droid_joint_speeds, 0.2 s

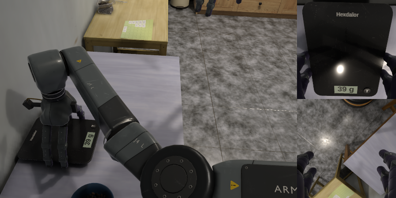R joints 104 34 -89 79 100 -101 -45, 732 -182 319, 0 0 -100, 0 100 0, 151, tips 22 -87 176, 22 87 176, -22 87 176, -22 -87 176. L joints 63 37 -56 54 63 -91 145, 777 437 28, 0 0 -100, 69 -72 0, 151, tips 22 91 173, 22 -92 173, -22 -92 173, -22 92 173. Torso joints 509. Camera 235 604 662, 54 -51 -67, -66 -75 3

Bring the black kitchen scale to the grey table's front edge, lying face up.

[0.00, 0.00, 0.00, 0.00, 0.00, 0.00, 0.00, 0.00, 0.000, 0.000, 0.000, 0.000, 0.000, 0.000, 0.000, 0.000, 0.000, 0.000, 0.000, 0.000, 0.10, 0.06, -0.13, 0.04, 0.12, -0.01, 0.04, 0.01, 0.000, 0.000, 0.000, 0.000, 0.000, 0.000, 0.000, 0.000, 0.000, 0.000, 0.000, 0.000, 0.001]
